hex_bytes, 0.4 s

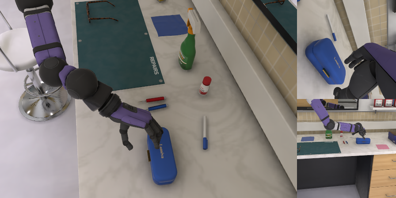R 10 621 303, 21 83 -52, 98 -15 15, 60, tips 15 10 122, 21 86 123, 4 83 123, -13 83 120, -28 84 106. Base. Camera 721, 3 81 59, 100 -4 0

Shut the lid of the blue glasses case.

8037704DA8008008000008007267FF8008C27CE7FE8DA7F67FF8CE8037F48A47B3800800800
